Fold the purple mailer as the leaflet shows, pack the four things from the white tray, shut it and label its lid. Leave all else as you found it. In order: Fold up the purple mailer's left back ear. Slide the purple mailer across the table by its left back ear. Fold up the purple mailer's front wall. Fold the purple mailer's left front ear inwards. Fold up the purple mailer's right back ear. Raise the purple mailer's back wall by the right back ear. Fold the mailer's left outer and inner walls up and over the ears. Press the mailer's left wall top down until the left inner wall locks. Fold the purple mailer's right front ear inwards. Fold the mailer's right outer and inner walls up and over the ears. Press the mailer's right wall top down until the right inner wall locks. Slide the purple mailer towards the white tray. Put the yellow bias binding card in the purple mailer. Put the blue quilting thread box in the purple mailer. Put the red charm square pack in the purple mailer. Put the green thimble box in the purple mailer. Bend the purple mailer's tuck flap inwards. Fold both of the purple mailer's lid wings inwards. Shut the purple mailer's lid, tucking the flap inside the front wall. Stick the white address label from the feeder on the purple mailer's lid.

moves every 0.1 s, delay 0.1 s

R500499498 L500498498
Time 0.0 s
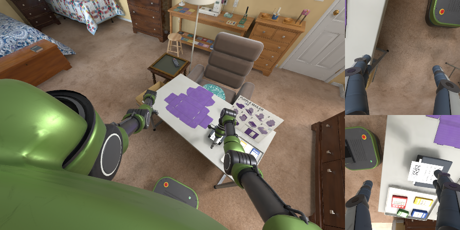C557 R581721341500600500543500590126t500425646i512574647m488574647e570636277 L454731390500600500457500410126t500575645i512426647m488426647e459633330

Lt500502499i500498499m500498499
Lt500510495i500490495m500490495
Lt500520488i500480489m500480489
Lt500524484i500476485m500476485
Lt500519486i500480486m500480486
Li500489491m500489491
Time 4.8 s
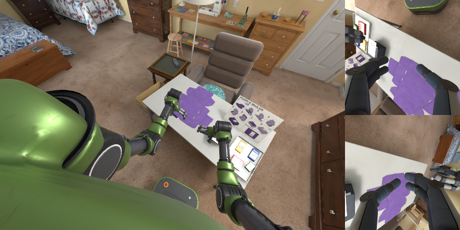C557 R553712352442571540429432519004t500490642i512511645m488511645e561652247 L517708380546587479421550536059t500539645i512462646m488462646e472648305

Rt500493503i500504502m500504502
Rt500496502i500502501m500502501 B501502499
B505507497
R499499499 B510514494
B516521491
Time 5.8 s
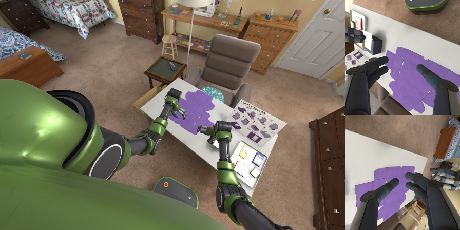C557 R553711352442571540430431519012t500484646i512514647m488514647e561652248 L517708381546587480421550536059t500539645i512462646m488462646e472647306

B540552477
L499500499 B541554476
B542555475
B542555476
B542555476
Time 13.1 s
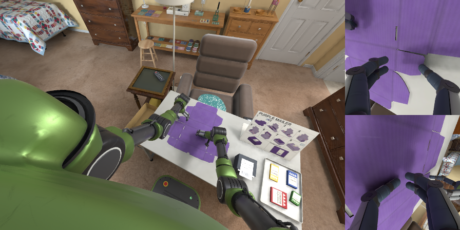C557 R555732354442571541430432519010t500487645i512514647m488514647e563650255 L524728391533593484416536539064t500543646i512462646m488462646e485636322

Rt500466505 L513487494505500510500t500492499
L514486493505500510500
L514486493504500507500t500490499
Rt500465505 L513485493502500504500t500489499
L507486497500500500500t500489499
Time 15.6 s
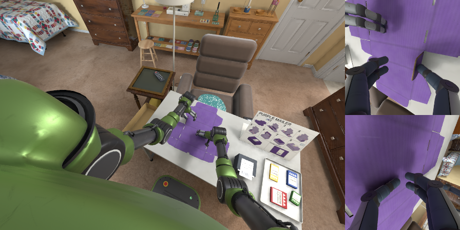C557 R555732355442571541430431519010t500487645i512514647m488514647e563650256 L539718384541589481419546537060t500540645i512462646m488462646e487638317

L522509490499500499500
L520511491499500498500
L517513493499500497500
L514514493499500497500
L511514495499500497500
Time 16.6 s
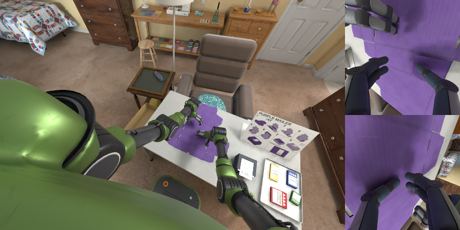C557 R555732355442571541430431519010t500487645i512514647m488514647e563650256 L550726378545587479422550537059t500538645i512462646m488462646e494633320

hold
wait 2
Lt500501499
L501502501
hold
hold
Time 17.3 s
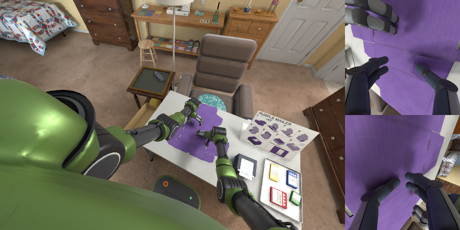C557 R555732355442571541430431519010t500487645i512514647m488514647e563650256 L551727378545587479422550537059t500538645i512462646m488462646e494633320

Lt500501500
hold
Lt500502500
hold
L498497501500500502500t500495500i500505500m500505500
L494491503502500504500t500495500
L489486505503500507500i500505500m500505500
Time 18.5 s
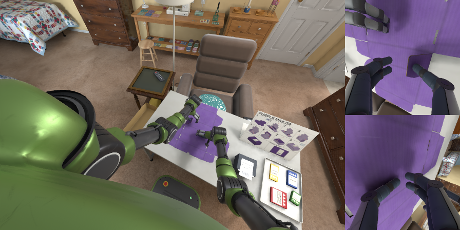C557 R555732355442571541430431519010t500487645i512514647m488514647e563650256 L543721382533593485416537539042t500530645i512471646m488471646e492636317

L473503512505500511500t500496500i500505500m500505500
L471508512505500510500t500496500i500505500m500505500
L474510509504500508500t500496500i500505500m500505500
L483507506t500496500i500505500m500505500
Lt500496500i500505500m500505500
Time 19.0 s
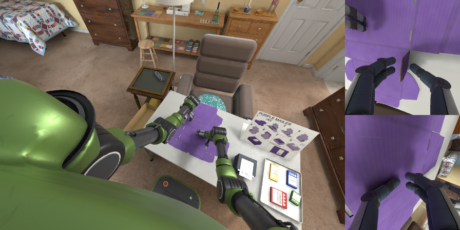C557 R555732355442571541430431519010t500487645i512514647m488514647e563650256 L532723387520597491412522541028t500524645i512478646m488478646e491636317

Lt500496500i500505500m500505500
Lt500496500i500505500m500505500
Lt500496500i500505500m500505500
Lt500496500i500505500m500505500
Lt500496500i500505500m500505500
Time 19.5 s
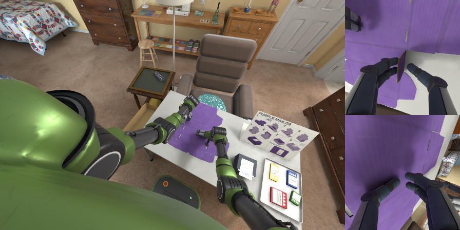C557 R555732355442571541430431519010t500487645i512514647m488514647e563650256 L530724387519598491411521541016t500518645i512485647m488485647e490637318

Lt500496500i500505500m500505500
Lt500496500i500505500m500505500
Lt500496500i500505500m500505500
Lt500496500i500505500m500505500
Lt500496500i500505500m500504500
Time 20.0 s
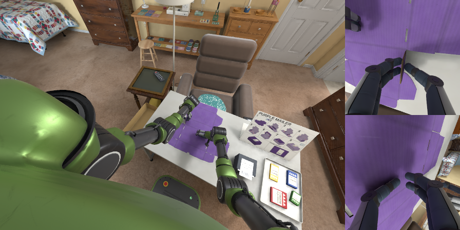C557 R555732355442571541430431519010t500487645i512514647m488514647e563650256 L530724387519598491411521541004t500513645i512491647m488492647e490637318

Lt500500501i500501500m500501500
Lt500496498i500504498m500504498
R500505497 Lt500487494i500509495m500510495
R500498497 Lt500480489i500516492m500516492
R500491497t500466504 Lt500478487i500517491m500517491
R501485497 Li500518491m500518491
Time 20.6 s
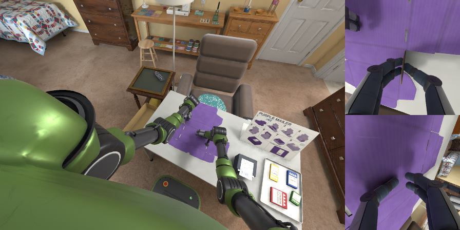C557 R554731354442570541430431519016t500481647i512514647m488514647e562650255 L530724387519598491411521541000t500509644i512495646m488495646e490636317

R502487493t500474502 L501499495
R502493488t500483501 L502499490t500480489
R504497480t500492501 L505498482
R506499472t500499500 L507498475
R508500467500501500500t500504500 L508498469500501500500
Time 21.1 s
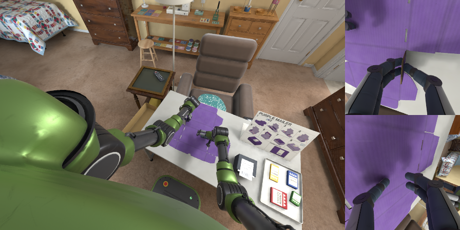C557 R555727350442571541430432519034t500463650i512514647m488514647e561652249 L531724383519598491411521541000t500509644i512495646m488495646e489638314

R508500466t500509499 L509498467
R507499470t500512498 L508498471
R505499476t500516497 L506499477500501500500
R503499485t500514497 L504500485
hold
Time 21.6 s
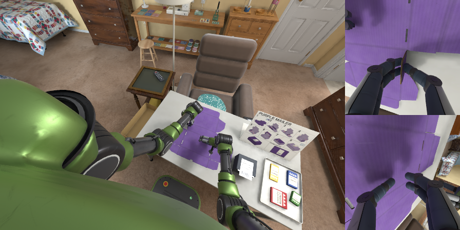C557 R558727340443571542430432520022t500475648i512514647m488514647e560655238 L534723373519598491412521542000t500509644i512494646m488495646e486644305

hold
R500500498
hold
hold
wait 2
R499500500 L499498499
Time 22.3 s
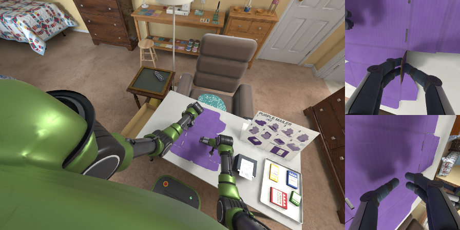C557 R558727338443571542430431520013t500484646i512514647m488514647e560655236 L535723371519598491412521543000t500509644i512494646m488495646e486645303

R499500501
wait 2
Li500519490
L500499499
hold
B499503500
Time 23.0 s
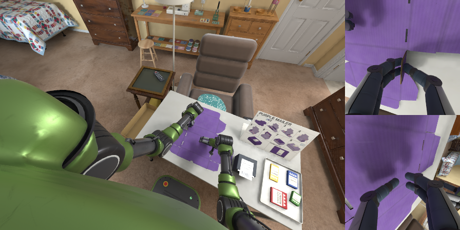C557 R558727338443571542430431520013t500484646i512514647m488514647e560655236 L534723371519598491412521543000t500509644i512494646m488495646e486645303

B494511498
B487522497
B479534495
L494498498 B474543494
B470549494
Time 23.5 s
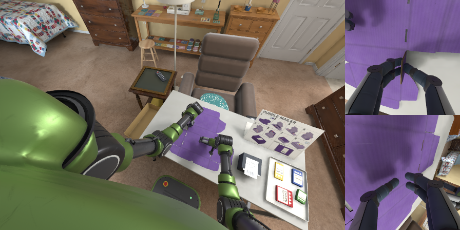C557 R556727338442570541430431520013t500484646i512514647m488514647e560655236 L533723371518598491412520542000t500509644i512494646m488495646e486645303

B469550494
B471547493
B476539494
B482529496
B490517498
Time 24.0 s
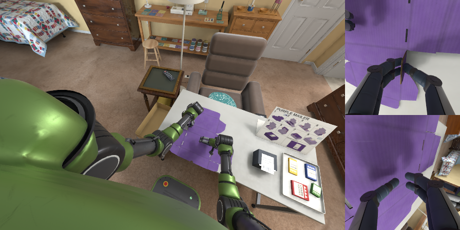C557 R559727338443571542430432520013t500484646i512514647m488514647e564655237 L536723371519598491412521543000t500509644i512495646m488495646e490645304

hold
R503500499
hold
hold
hold
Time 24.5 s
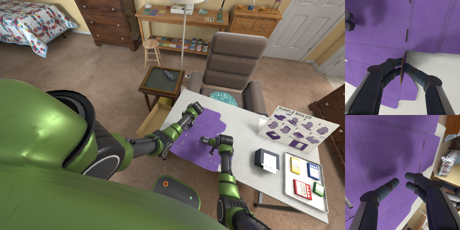C557 R558727338442570542430431520013t500484646i512514647m488514647e559655236 L534723371519598491412521543000t500509644i512495646m488495646e485645303

hold
hold
hold
hold
R500500499 L500500499
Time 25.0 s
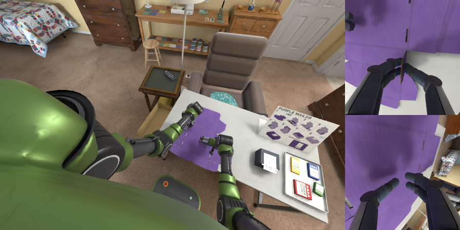C557 R558727338443571542430432520013t500484646i512514647m488514647e560655236 L535723371519598491412521543000t500509644i512495646m488495646e486645303

Re501495502 Le502495502
R499500499e501490504 Le503488503
Re501484506 Le504481505
Re502479508 Le505476507
Re502478508 Le506474507
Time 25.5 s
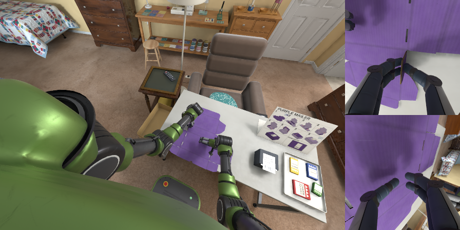C557 R558730338443571542430431520013t500484646i512514647m488514647e560656237 L535726371519598491412521543000t500509644i512495646m488495646e486645304

R500499499e502479508 L499499499e506475507
Re501483506 Le505480506
hold
hold
Lt500481490i500520489
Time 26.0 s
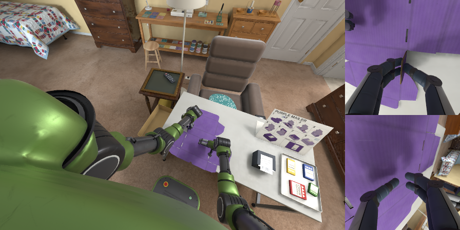C557 R558737338443571541430431520013t500484646i512514647m488514647e561655239 L534732371519598491412521543000t500509644i512495646m488495646e488643306

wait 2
R500507500
R500516500
R500519500
R500516500
R500511500
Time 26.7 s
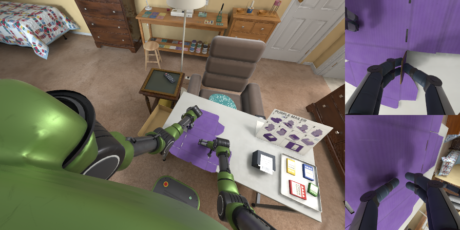C557 R558740338443571541430431520013t500484646i512514647m488514647e561654241 L534732371519598491412521543000t500509644i512495646m488495646e488643306

hold
R499505498
Rt500493503
Rt500491503
Rt500489504
Rt500488504
Rt500487504
Rt500486505
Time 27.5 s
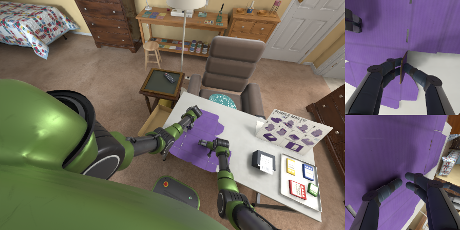C557 R559743339443571542430432520006t500491643i512514647m488514647e562654242 L534733371519598491412521543000t500509644i512495646m488495646e488643306

Rt500485505
Rt500484505
Rt500483505
Rt500482505 Lt500490496i500510495m500509496
R498504498499500500500t500481505 L500497500t500499500i500501500m500501500
Rt500480505 L500494500t500501500i500499500m500499500
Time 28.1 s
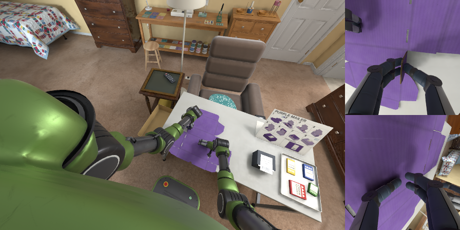C557 R559742339443571542430432520007t500489644i512514647m488514647e562654242 L535733371519598491412521543000t500509644i512495646m488495646e488643306

Rt500480505 L500490499t500502500i500497500m500497500
R499505498t500479505 L500482499t500503499i500496499m500496499
Rt500479505 L499470499t500508499i500489499m500489499
Rt500478505 L500462499t500512500i500487500m500487500
L500459499t500508501
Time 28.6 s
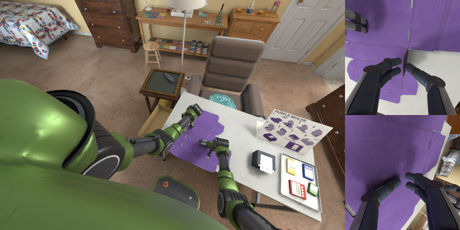C557 R559742339443571541430432520009t500488644i512514647m488514647e562654243 L535728371519598491412521543007t500514644i512490646m488490646e487644305

Rt500477505 L495474487502496496500
Rt500476506 L487499467505488488500
L478517445508480480500
Rt500475506 L474521431509473474500
Rt500474505 L473513428507469472500
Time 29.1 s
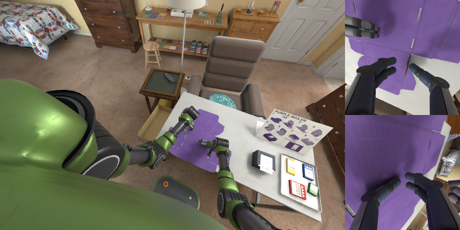C557 R559742339443571541430432520009t500488645i512514647m488514647e562654243 L531722361533595501410531532026t500522645i512479647m488479646e477651292

L476504431504466471500
Rt500474505 L480498439501465472500
L484495448498464473500
Rt500474505 L488497456495463474500
L492501463491462476500
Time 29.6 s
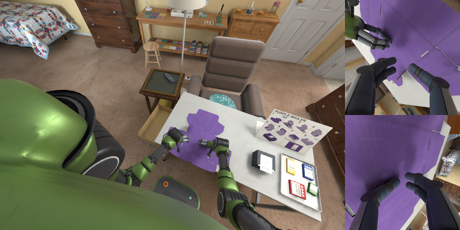C557 R559742340443571542430432520010t500486645i512514647m488514647e562654244 L524723337559576528422563493026t500522645i512479647m488479646e450656261

Rt500473505 L498507462487462478500
L504513456482464481500
L509521445478466483500
Rt500472505 L511528436475469486500
L509540440479475488500
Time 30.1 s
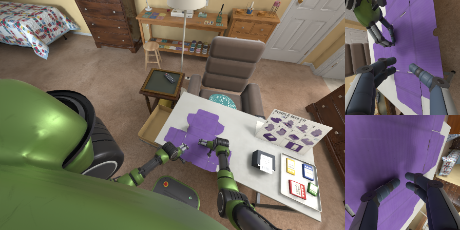C557 R559742340443571542430432520011t500486645i512514647m488514647e562654244 L524726319560566545458574447026t500522645i512479647m488479646e437652250

L507555456489483489500
Rt500472504 L505557478498490491500
Rt500471504 L507545500505494492500
L508524513506497494500
L509506517
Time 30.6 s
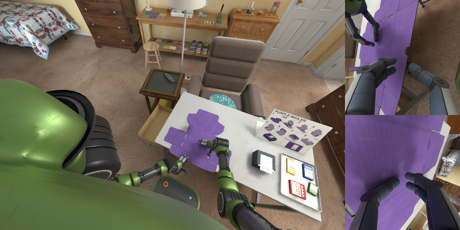C557 R559742340443571542430432520011t500486645i512514647m488514647e563654244 L527745307559563551481572433026t500522645i512479647m488479646e433652256

L508493515501500499500
L507483511496502502500
L506478510491504506500
L507476510487505509500
Rt500471505 L509475513485506511500
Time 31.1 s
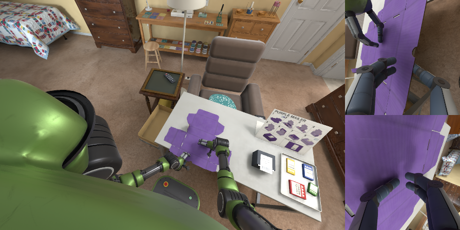C557 R559741340443571542430432520012t500485645i512514647m488514647e563654244 L530741312559565548479570431029t500525646i512479647m488479646e436653256

L510475516486506510500t500495499
L511476519488505508500t500493499
Rt500471504 L511478521491504507500t500492498
L512481523493503506500t500491498
L513484525494502505500t500491498
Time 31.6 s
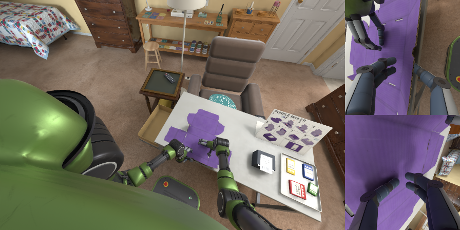C557 R559741340443571542430432520012t500485645i512514647m488514647e562654244 L532733317553579531467554422030t500526646i512479647m488479646e445655259

L514488527495502503500t500491498
L514492528497501502500t500491498
L514497528
L513501527t500492498
L513505525
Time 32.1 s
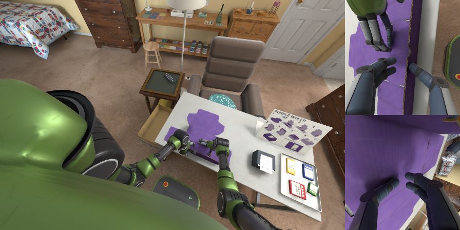C557 R559741340443571542430432520012t500485645i512514647m488514647e562654244 L537729327551582526463548420026t500522646i512479647m488479646e455656267

L512508524502500500500
L510509521503499499500
L508510517
L506509512503499498500t500496498
L504507508502499499500
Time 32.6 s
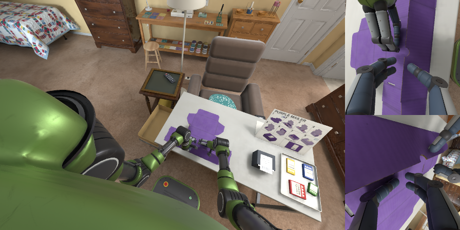C557 R559741340443571542430432520012t500485645i512514647m488514647e562654244 L541732334551581527464549421022t500519645i512479647m488479646e461656273

Lt500499499
Lt500499500
Lt500500501
Rt500473505 Lt500500502
Lt500501502
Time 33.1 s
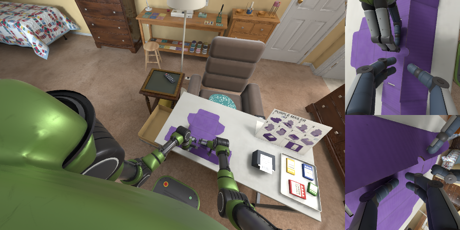C557 R559741341443570542430431519013t500484646i512514647m488514647e562654245 L541733336552581528465550421023t500519643i512479647m488479646e462656274

Lt500501502
Rt500474504 Lt500502502
L501501501
L499497497500501501500t500503502
L497494491499501502500t500503502
Rt500474504 L494492486498501502500
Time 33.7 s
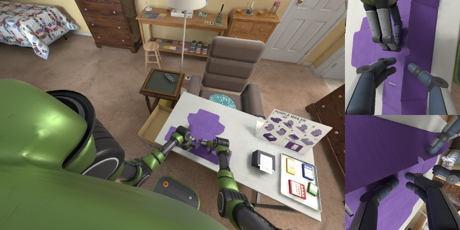C557 R559741341443570542430431519013t500484646i512514647m488514647e562654244 L541732335551581528465550421024t500520645i512479647m488479646e461656273

L492491482t500503501
L491491479
L490490477501500500500
L489488475502500499500t500501499
L489481474t500500499
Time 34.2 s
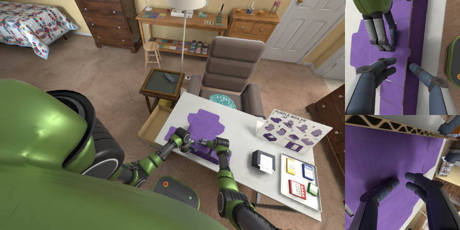C557 R559741340443571542430432520012t500485645i512514647m488514647e562654244 L538728328550582527463548420027t500524647i512479647m488479646e456656268

L489476476502499498500t500499499
Rt500474505 L492480483
L496488490t500499500
Lt500499500
L500499499
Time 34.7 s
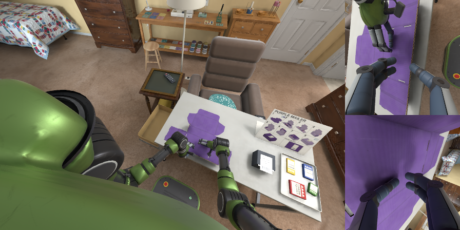C557 R559741340443571542430432520012t500484646i512514647m488514647e562654244 L534721320552581529465551421027t500523646i512479647m488479646e448656261

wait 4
Rt500474504 L501501500
hold
hold
hold
L497496504506512498500t500504500i500496500m500496500
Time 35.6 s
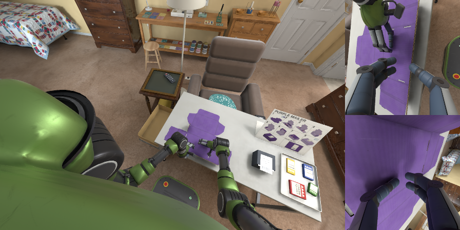C557 R559741340443571542430432520012t500485646i512514647m488514647e562654244 L534721319552581529465551421026t500523646i512479647m488479646e448656260

L494491508511524496500t500512500i500488500m500487500
L490488510515533496500t500516500i500484500m500483500
L487488509516537496500
L484490506516538498500
L480492504516539500500
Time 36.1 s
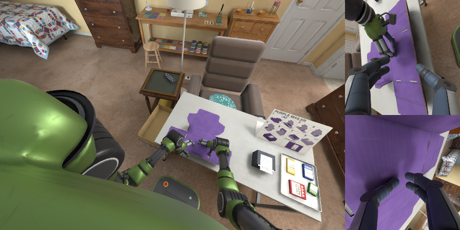C557 R559741340443571542430432520012t500485646i512514647m488514647e562654244 L531717322565574520444564447056t500538646i512464647m488464647e447655258

L476494501515540502500
L473496500514540503500i500499500
L469498499512540505500
L465500498512540506500
L461502499511540508500
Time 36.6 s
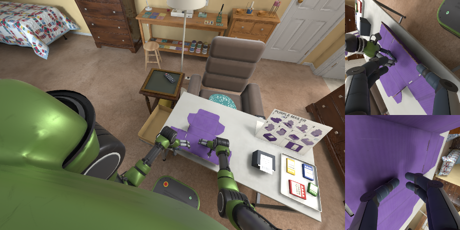C557 R559741340443571542430432520012t500485646i512514647m488514647e562654244 L521715322568573497426568497060t500539646i512462647m488462646e447655254

L460507500511538508500
L469524502509529507500
L481541504507519505500
L491547503
L497540504502504501500
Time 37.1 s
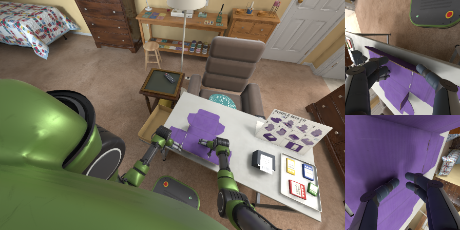C557 R559741340443571542430432520012t500485646i512514647m488514647e562654244 L508723322556580480428559537060t500539646i512462647m488462646e449654252

L500524513
L501509525
L504500533
L507496535
L511497533
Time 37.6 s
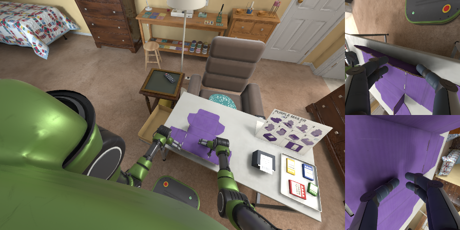C557 R559741340443571542430432520012t500485646i512514647m488514647e562654244 L508731330556580480429559539060t500539646i512462647m488462646e452656258

L515498531
L519500527
L522502524
L524504519t500500499
L526507515
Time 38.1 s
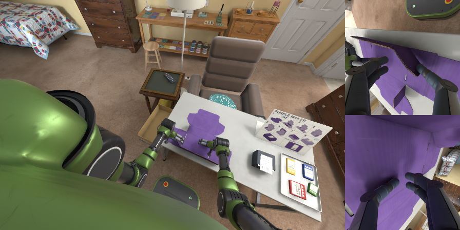C557 R559741340443571542430432520012t500485646i512514647m488514647e562654244 L514730340556581480429559538060t500539646i512462647m488462646e458657270

L528509509
L529510504
L529510499
Rt500474504 L528509495
L527508491499500499500t500500501
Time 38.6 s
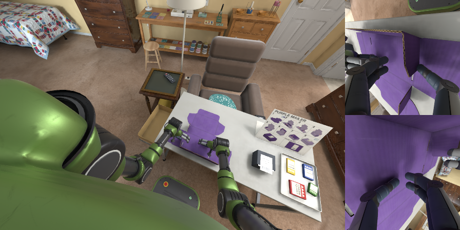C557 R559741340443571542430432520012t500485645i512514647m488514647e562654244 L526734344555581480429559539060t500539645i512462647m488462646e463656277

L524506487499500497500
L521503484498500496500
L517501481498500495500
L513499480498501495500
L510499479498501495500
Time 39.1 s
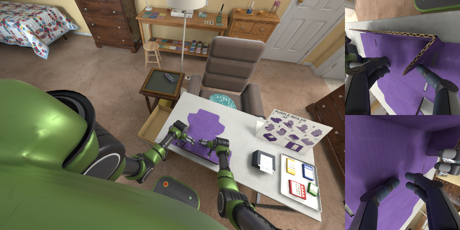C557 R559741340443571542430432520012t500485645i512514647m488514647e562654244 L534736338559578478431562537060t500540646i512462647m488462646e465656278

L507500480498500496500
L504500480498500497500
L502500483
L501500485499500498500t500499500
L501501489
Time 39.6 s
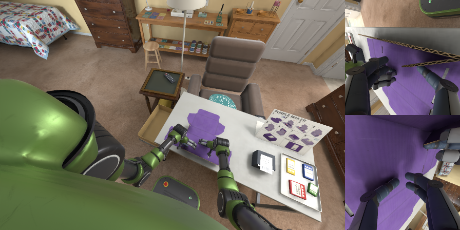C557 R559741340443571542430432520012t500485645i512514647m488514647e562654244 L537735331562575477434566536060t500540646i512462647m488462646e462656274

L501500496
L504496508500500501500
L506491520501500502500t500499499
L506486532502500504500
L503483540502500505500
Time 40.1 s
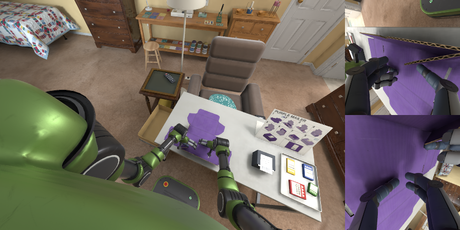C557 R559741340443571542430432520012t500485645i512514647m488514647e562654244 L538735332562575477434566536060t500539646i512462647m488462646e462656275

L499480543502500505500
L496480541502500505500
L496485529
L497491516t500501501
Rt500473505 L499496506
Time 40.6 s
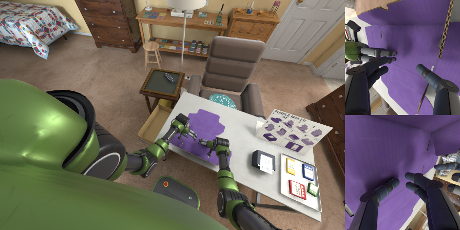C557 R559741340443571542430432520012t500485645i512514647m488514647e562654244 L537727347557579479430561538059t500539645i512462647m488462646e468655284

hold
hold
hold
R499500495 L496495502t500497500i500503500m500503500
R499492495 L492491504t500488500i500512500m500512500
